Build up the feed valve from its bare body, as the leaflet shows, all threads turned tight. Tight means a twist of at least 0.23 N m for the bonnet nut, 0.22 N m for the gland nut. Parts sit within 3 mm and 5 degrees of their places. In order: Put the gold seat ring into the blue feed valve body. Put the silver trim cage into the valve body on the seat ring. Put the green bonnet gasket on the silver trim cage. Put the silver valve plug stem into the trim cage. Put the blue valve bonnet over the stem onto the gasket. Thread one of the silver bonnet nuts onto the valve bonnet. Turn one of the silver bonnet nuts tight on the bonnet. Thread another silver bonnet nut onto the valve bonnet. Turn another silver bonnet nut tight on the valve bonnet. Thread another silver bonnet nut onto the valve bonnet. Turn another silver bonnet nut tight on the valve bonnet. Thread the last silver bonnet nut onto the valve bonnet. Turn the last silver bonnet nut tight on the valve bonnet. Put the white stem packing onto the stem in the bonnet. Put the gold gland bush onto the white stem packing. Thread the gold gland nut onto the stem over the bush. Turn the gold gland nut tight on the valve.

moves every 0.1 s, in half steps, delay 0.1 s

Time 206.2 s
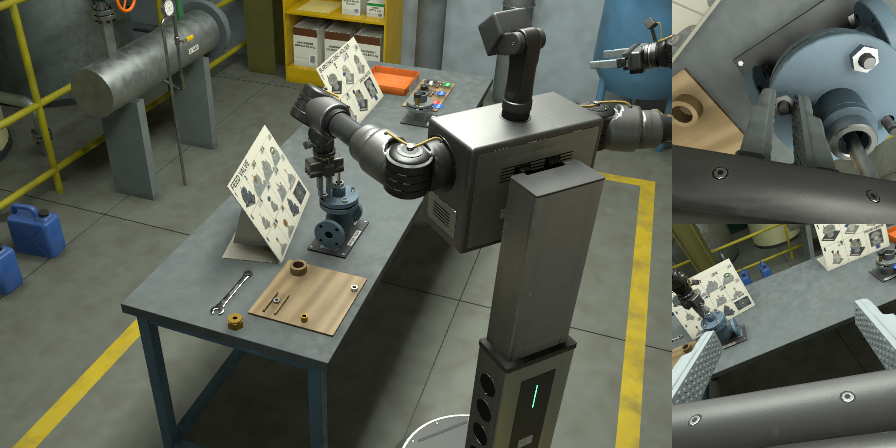C534 R683682734421529554558505582110e748689636 L488788725500600500596500529016e483689670

L503500497500622500500e503500500
L501500499500622500500e497502500
L501500499499624499500e501506501
L500500497500622500500e499502499
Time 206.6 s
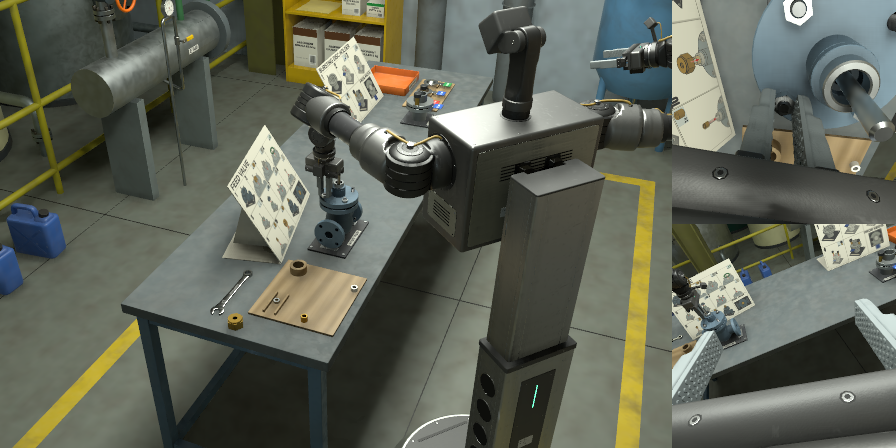C534 R683683734421529554558505582110e748688635 L488788725500600500582500443016e483689670

L500500497500610500500e499500499
L500500497499592501500e499502501
L500500497500556500500
L500500497500522500500
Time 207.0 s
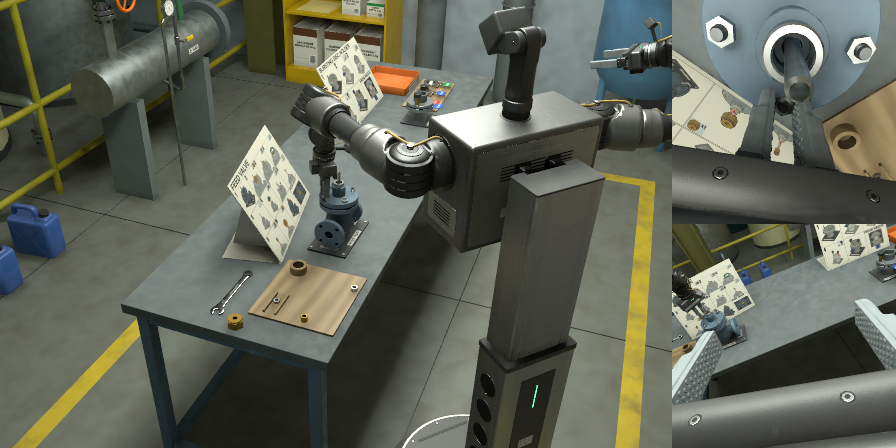C534 R683683734421529554558505582110e748688635 L488788725500600500523500403016e483689670

hold
hold
L500500497500498500510
L500500497500498500508
hold
